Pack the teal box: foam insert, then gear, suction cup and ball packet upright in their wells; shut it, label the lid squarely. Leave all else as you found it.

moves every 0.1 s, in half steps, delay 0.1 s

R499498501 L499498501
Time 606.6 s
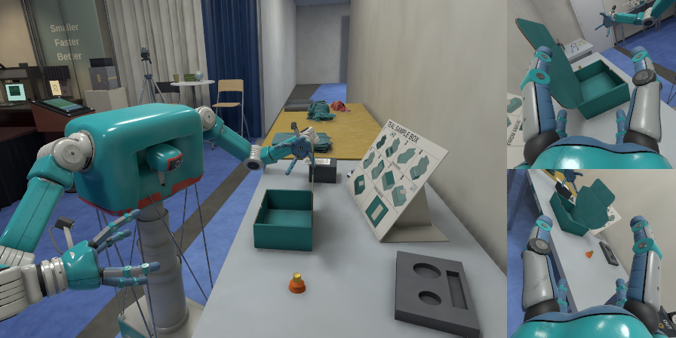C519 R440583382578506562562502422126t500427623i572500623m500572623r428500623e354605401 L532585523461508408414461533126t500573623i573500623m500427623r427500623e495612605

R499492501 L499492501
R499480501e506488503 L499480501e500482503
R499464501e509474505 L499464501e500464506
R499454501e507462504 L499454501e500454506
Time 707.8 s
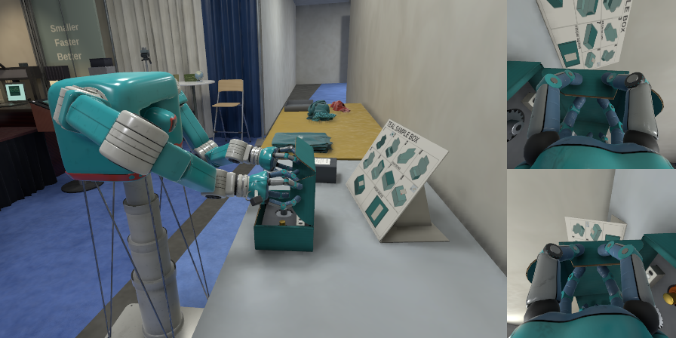C519 R523584444599514500490570571058t500462622i538500622m500533623r465500623e443534392 L531582496593514467533430563071t500548622i541500623m500463623r464500623e446595575

Rt500484501i534500493r483500500 Lt500506500i526500497m500485500r484500500
Rt500497502i523500494r492500500 Lt500493502i517500497
Rt500503502i496500503 Li499500501
Ri485500506 Lt500496501i490500502
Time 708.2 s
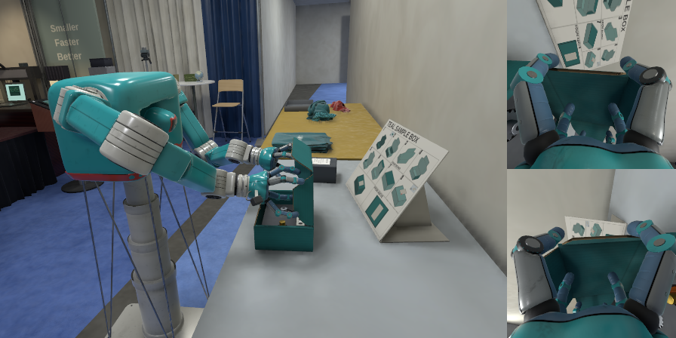C519 R523584444599514500490570571091t500446622i569500616m500550623r448500623e443534392 L531583496593514467533430563092t500554623i566500620m500449623r449500623e446595575

R484496499i483500506 L486496503i486500503
R462496500i484500504 L464496510t500495500i492500502m500505500r505500500
R447492495500498500500i487500503 L450492519500502503500t500490500i488500502m500513500r513500500
R450488484500494506500i495500501 L453488528503504506500t500485499i481500500m500521498r521500498
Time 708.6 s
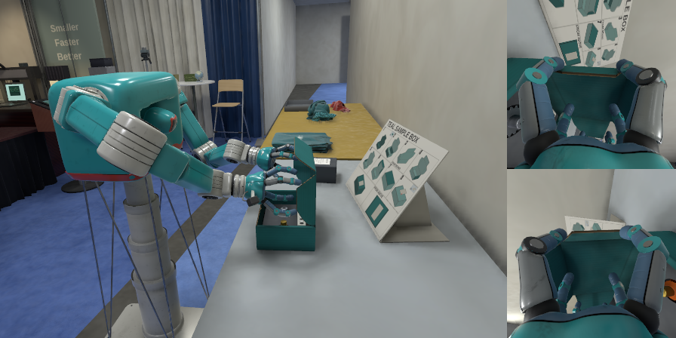C519 R516584443599514501489570571090t500448623i551500623m500551623r448500623e440534389 L525582498593515466534430563083t500549623i553500624m500453623r453500623e443598577

R463484466499488513500i500500501 L473484541506508511500t500503500i498500500m500495500r495500500
R479478449495482520500i502500500e440430456 L494476557508512521500t500508500m500489500
R489472438495478526500e430418461 L506468568510516525500e523490537
R493470437497476527500i501500499e425424467 L511468567512518525500e551472566
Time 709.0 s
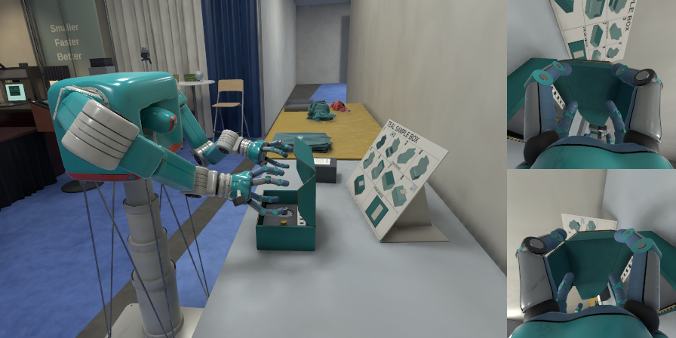C519 R511581435596525510475569567090t500448623i551500624m500551623r448500623e427520380 L522579508588526461546432557084t500550623i549500624m500452624r452500623e445597587

R502472442494478527500 L521470554514518526500e575450569
R522472452493480529500 L541468538514518526500e578440542
R545474463493480529500 L556472522515518528500e576436515
R562474470493482529500 L565472508517516526500
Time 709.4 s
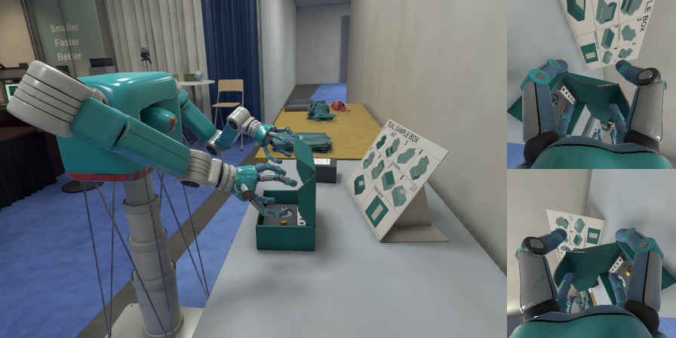C519 R513576424586545524450564559090t500448623i551500623m500551623r448500623e420508379 L529574518575547454565437542089t500552623i551500624m500449623r449500623e461585598

R573472480491482530500 L571472500517516523500
R577472484489482530500 L572472498515516525500
R565478500488486527500 L553478484515514522500
R542490531491490522500 L524492459512512516500
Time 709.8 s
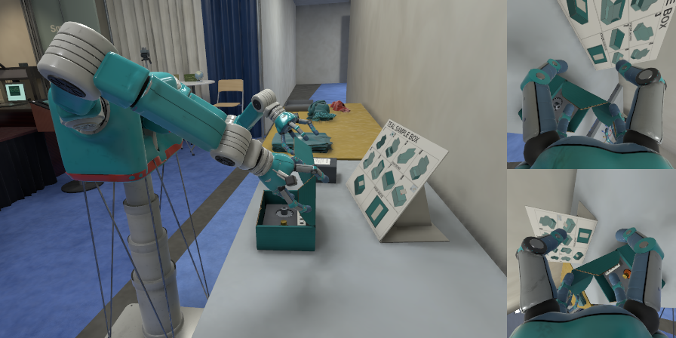C519 R531571420568566531428553545090t500448623i551500623m500551623r448500623e436494393 L545569517557567453582448524089t500552623i551500624m500449623r449500623e476568593

R525498550491490516500 L505502442510510512500
R517502559492492515500 L500502441509508511500
R515504557495492512500 L499502445509506508500
R512504555496494507500 L498502449506506505500
